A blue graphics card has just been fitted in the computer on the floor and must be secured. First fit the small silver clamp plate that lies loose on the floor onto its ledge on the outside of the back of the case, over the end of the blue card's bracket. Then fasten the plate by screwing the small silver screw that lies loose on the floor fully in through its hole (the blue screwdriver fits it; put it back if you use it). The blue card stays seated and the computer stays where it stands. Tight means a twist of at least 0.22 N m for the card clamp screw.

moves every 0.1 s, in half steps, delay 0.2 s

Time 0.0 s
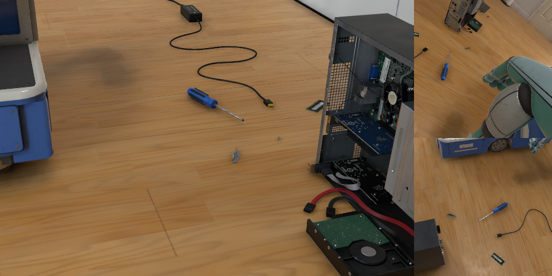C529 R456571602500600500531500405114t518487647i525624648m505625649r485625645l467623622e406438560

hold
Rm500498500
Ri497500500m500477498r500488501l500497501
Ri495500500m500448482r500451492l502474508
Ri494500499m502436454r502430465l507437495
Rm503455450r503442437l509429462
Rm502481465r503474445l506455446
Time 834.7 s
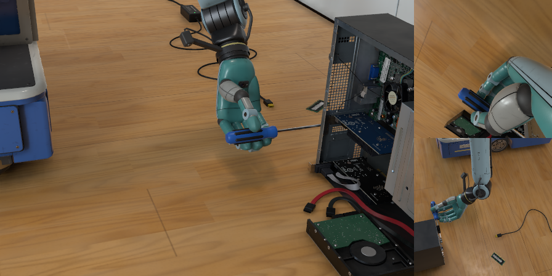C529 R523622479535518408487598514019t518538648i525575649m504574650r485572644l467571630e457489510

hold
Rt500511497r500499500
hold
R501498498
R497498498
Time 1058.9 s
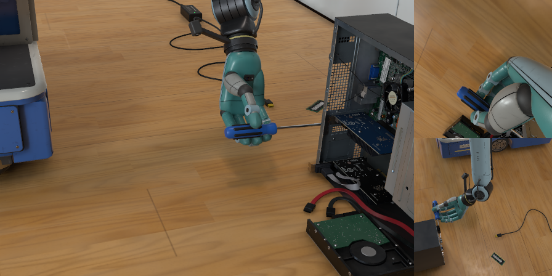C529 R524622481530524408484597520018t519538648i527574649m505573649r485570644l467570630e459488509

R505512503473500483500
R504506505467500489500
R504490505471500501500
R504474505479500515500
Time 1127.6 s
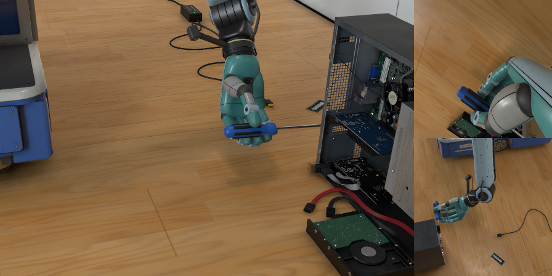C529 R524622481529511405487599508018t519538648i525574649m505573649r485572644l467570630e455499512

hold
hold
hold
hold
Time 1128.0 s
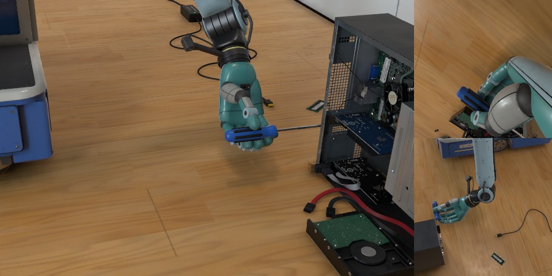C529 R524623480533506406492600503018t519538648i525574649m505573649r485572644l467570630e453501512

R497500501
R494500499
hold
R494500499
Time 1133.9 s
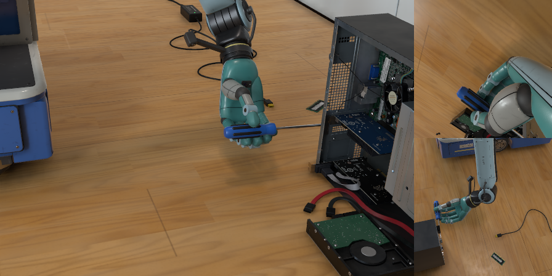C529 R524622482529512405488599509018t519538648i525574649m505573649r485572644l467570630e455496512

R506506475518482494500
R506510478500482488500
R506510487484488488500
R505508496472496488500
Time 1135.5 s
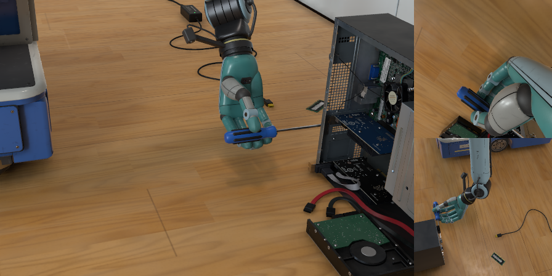C529 R524622480533525409486597521018t519538648i525574649m505573649r485572644l467570630e461485509

R503504502467498489500
R501510506475502487500
R501514510485504486500
R502510508496504488500
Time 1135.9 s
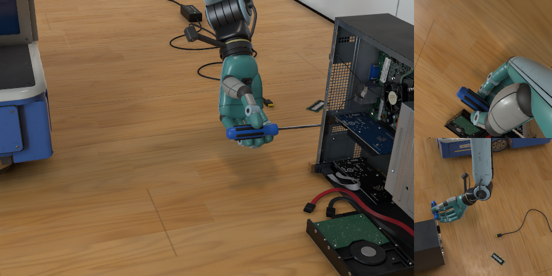C529 R524621479534511407486599507018t519538648i525574649m505573649r485572644l467570630e456496512

R501506506498502492500
hold
hold
hold
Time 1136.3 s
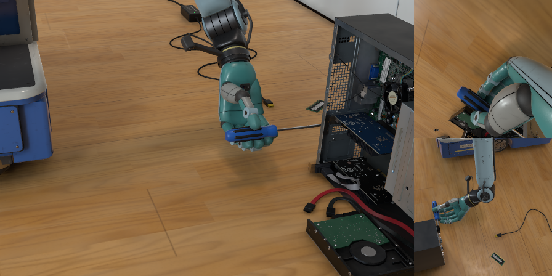C529 R524622480533506406492600503018t519538648i525574649m505573649r485572644l467570630e454500512

R503492502500500504500
R503486502500500512500
R503482502508500514500
R504484500519500514500
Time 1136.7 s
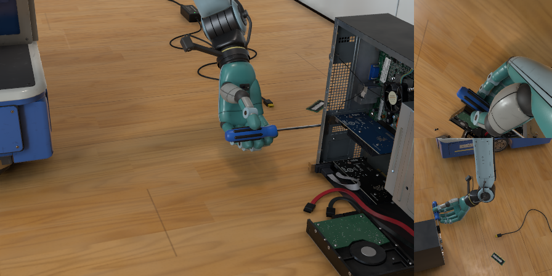C529 R524622480533506406490599503018t519538648i525574649m505573649r485572644l467570630e454500512

R504486500530502512500
R504490498534502509500
R503504499531502496500
R502520501521502485500
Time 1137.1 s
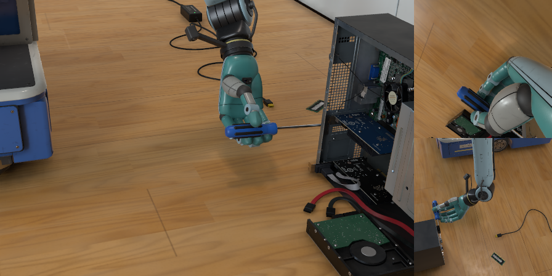C529 R524621480532519407483598514018t519538648i525574649m505573649r485572644l467570630e460489511

R502526501504502479500t499520494i500489497m499494498r500498499
R503522502487500480500
R503514502473500483500
R502506504467500489500
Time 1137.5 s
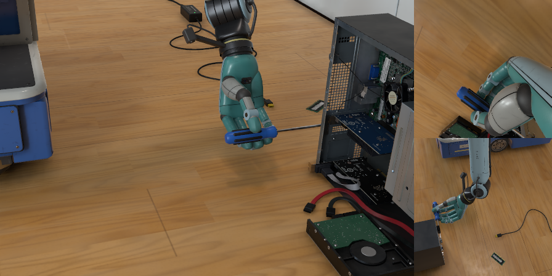C529 R524624480533522408491598520018t519538648i526575649m504573649r485572644l467570630e459489510

R502490504471500501500
R502474504479498515500
R503470502497498520500
R504474500515498518500
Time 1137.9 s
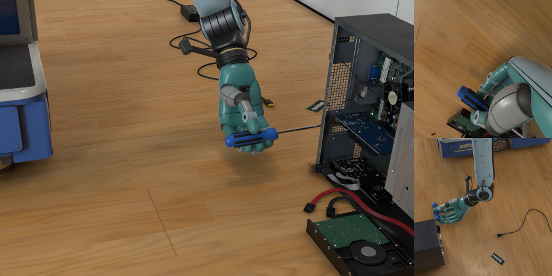C529 R524623480533507406493600505018t519539648i526575650m503573649r485572644l467570630e454499512

R504482500528502515500
R503488499533502511500
R503504499530502497500
R502520501521502485500t497519494i499488496r500498500
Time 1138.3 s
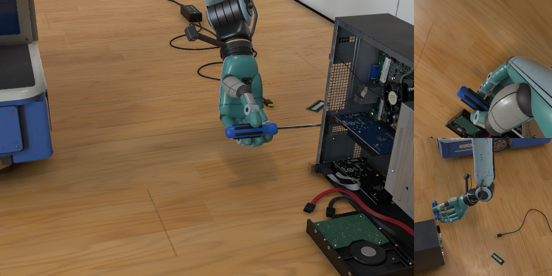C529 R524621480532519407484598514018t519539648i526575650m503573650r485572644l467570630e460489511

R502526501504502479500
R502522501485500482500
R503514502472500485500
R503508502468500487500
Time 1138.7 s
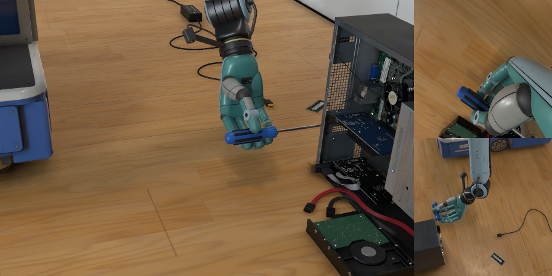C529 R524624480533522408491598520018t519538648i526575649m503573649r485572645l467570630e459489510

R502498504473500495500
R501488503481500505500
R501486503
hold
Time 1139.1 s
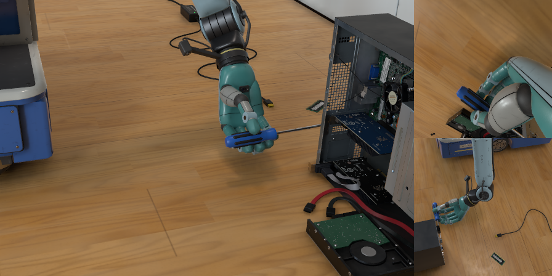C529 R524624480533507406495600505018t519538648i526575649m503573649r485572645l467570630e454500512

R502494501
hold
hold
R503492499499498506500
R505486496498496511500
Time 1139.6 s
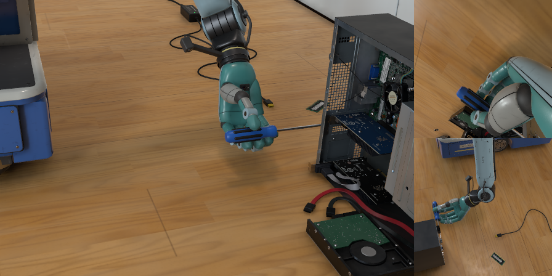C529 R524623480533506406493600503018t519538648i526574649m503573649r485572645l467570630e454500512

R505482496508496514500
R505484496519498514500
R504486498529500513500
R503490499534502509500
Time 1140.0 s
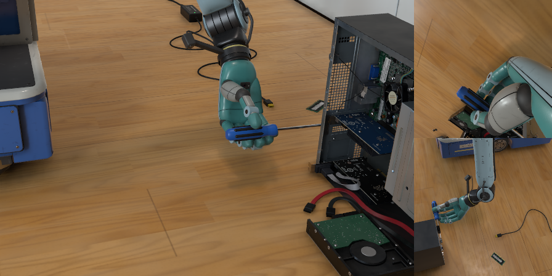C529 R524621480534510407487599506018t519538648i526575649m503573649r485572645l467570630e457495512

R501504503530506497500
R500520507521508485500e496488488
R500524507503508480500e475534499
R501520506485504482500t496519493m501494497r501497499
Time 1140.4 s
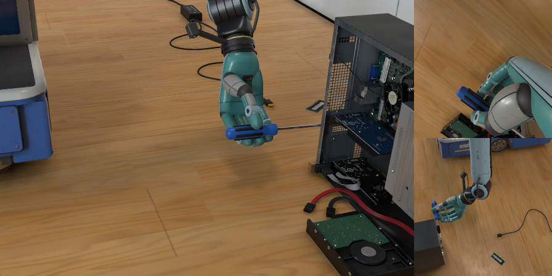C529 R524622480532525409486597521018t519538648i526574649m503573649r485572645l467570630e461486510

R501514506472502485500
R502506504467500489500
R502492501471496501500
R503476495480494513500
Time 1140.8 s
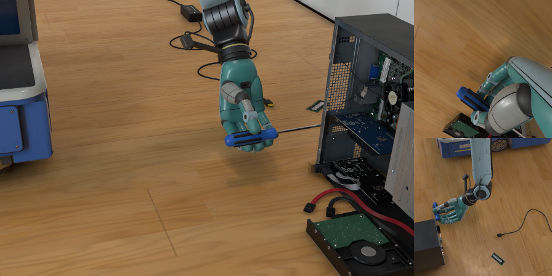C529 R524625481532513406495599512018t519538648i526574649m504573649r485572645l467570630e455497511

R504472493497494520500
R503476495515496518500
R504482498527498517500
R503488499533502511500
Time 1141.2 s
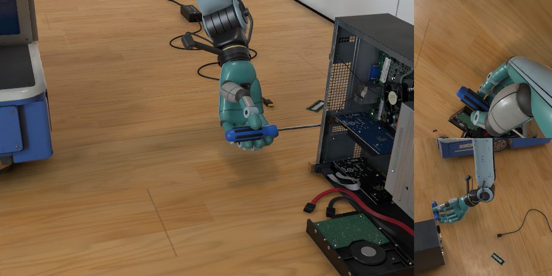C529 R524621480534510406488599506018t519538648i526574649m504573649r485572645l467570630e456496512

R501504503531504500500
R500518507520508487500
R500524507503506480500
R501520506485506482500
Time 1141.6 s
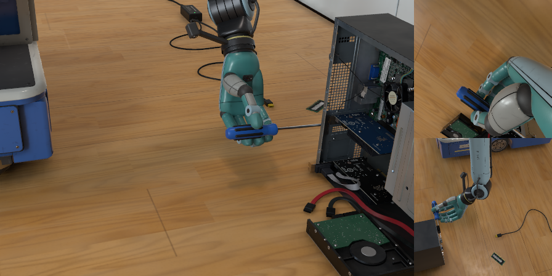C529 R524622480533525409486597521018t519538648i526574649m504573649r485572645l467570630e460486510

R501514506472502485500
R502506504467500489500
R500492500471496501500
R503476495480492513500
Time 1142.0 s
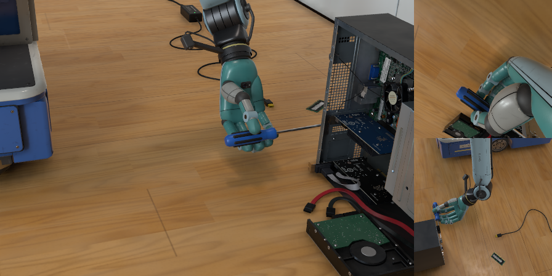C529 R524624481532513406495599512018t519538648i526574649m504573649r485572645l467570630e455497511

R504472493497494520500
R503476495515496518500
R504482498527500517500
R503488499533502511500
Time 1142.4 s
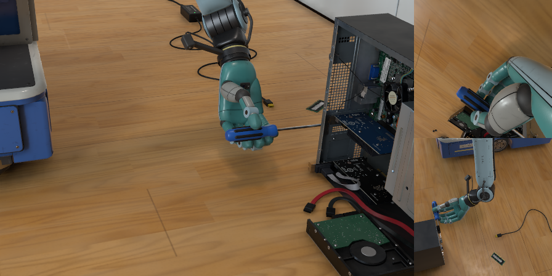C529 R524621480534510406488599506018t519538648i526574649m504573649r485572645l467570630e456496512

R501504503531504500500
R500520507520506487500
R500524507503506480500
R501520506485504482500
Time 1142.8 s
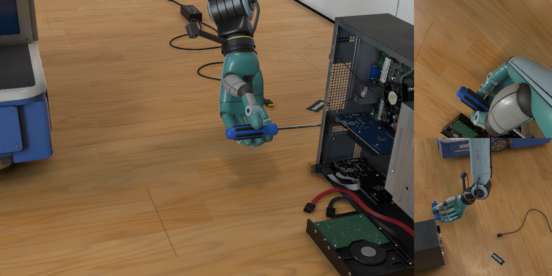C529 R524622480532525409486597521018t519538648i526574649m504573649r485572645l467570630e461486510

R501514506472504485500
R502508504467502489500
R501498503472498497500
R501488498481496505500
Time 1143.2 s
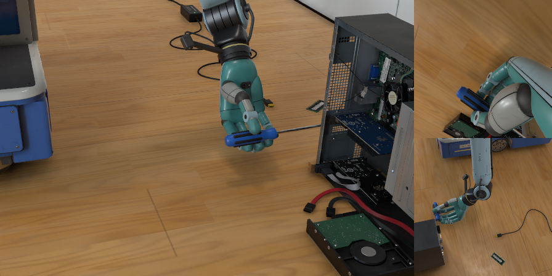C529 R524625481531513406495599512018t519538648i526574649m504573649r485572645l467570630e455497511

R501486498
hold
hold
hold
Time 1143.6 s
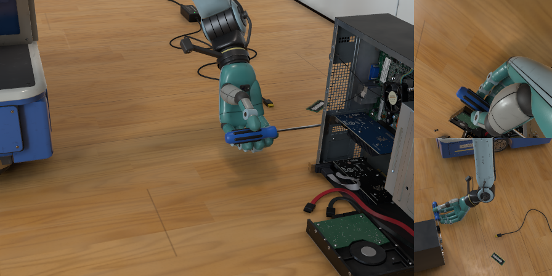C529 R524623480533506406493600503018t519538648i526574649m504573649r485572645l467570630e454500512

hold
R501500494500494500500
R503502488503488499500
R503500488512488503500
R504496490522492506500e522438483
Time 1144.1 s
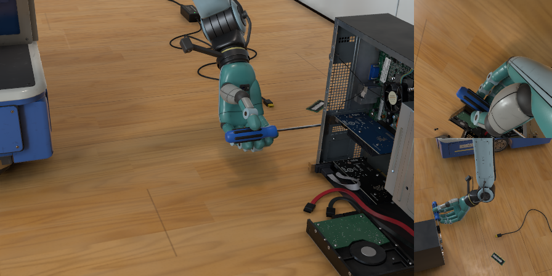C529 R524623480535505406493600503018t519538648i526574649m504573649r485572645l467570630e454500512

R502492497531496510500
R503490499533500511500
R502488513526512511500
R499488525513522510500
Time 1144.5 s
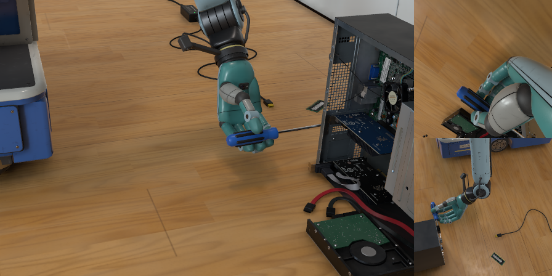C529 R525623479538519409489598516018t519538648i526574649m504573649r485572645l467570630e458489509

R499492528495522504500
R499498521479514499500
R501504510471506494500
R501506503468500492500
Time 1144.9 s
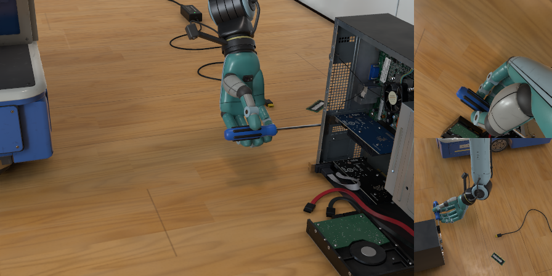C529 R524622482528521407488597519018t519538648i526574649m504573649r485572645l467570630e459490511

R502508489474488489500
R505508477487478490500
R505504477505478496500
R503500483520486503500
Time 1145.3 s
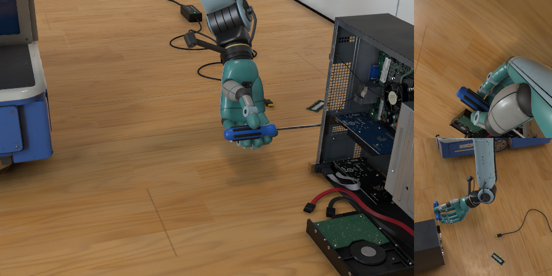C529 R524623481532507406492600505018t519538648i526574649m504573649r485572645l467570630e454500512

R502494492530494509500t498519494i498488496m501494498r499497499
R501490498532500513500
R502488513526510511500
R499486525513520510500
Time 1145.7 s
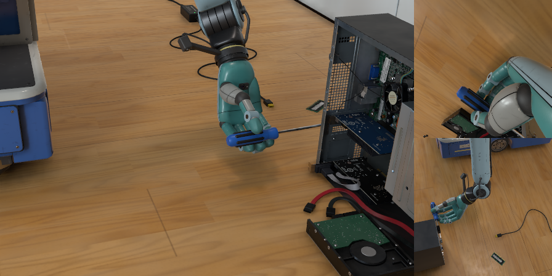C529 R525623479538518409489598515018t519538648i525574649m504573649r484572645l467570630e458489510

R499492528495520504500
R501498522481514500500
R502504513471508494500
R501506506468502492500
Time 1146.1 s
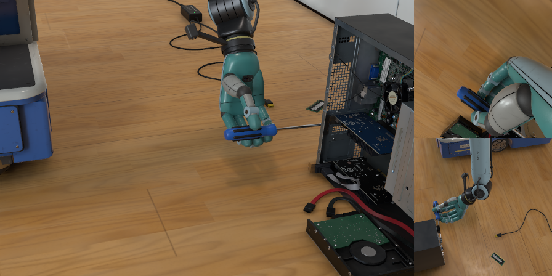C529 R524622482529521407487597518018t519538648i525574649m504573649r484572645l467570630e459489511

R502506497473494490500
R502506489484490492500
R502504489494490494500
R502500492498492496500
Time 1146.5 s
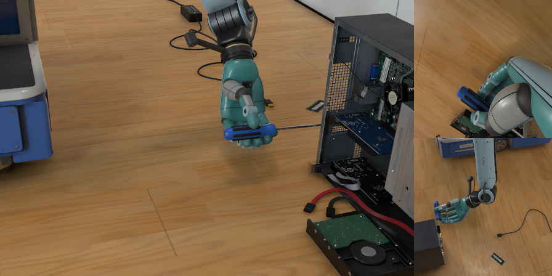C529 R524623481530507405491600504018t519538648i525574649m504573649r484572645l467570630e454501512

hold
hold
R502500501
hold
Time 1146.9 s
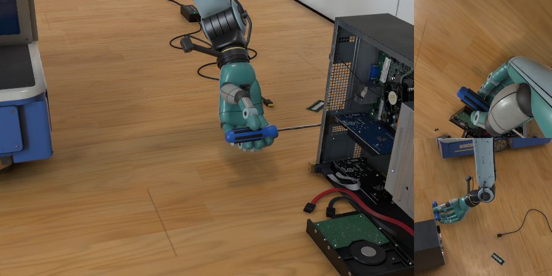C529 R524623480533505406493600503018t519538648i525574649m504573649r484572645l467570630e454500512

Rt497519494r501497499
R500504507502504497500
R501508510504506493500
R501506510515506495500
R501502506523504500500
R502494504532500506500
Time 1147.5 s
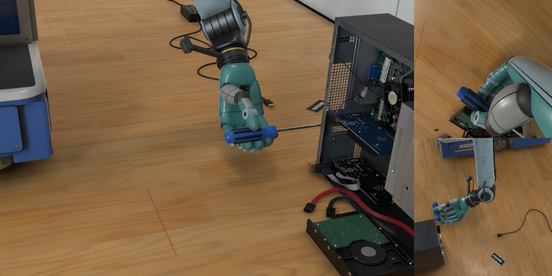C529 R524624481531506405495600504018t519538648i525574649m504573649r485572645l467570630e453501512

R503490499533498511500
R504480490524494517500
R505472484511488521500
R504476486493488515500
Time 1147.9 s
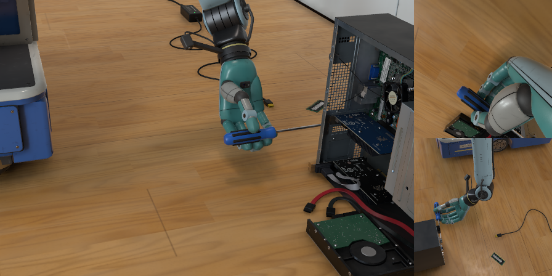C529 R524624482531520407492598519018t519538648i525574649m504573649r485572645l467570630e459489510

R504486490478492505500
R504500498470496496500
R501508503467500489500e453594516
R500516512476506483500
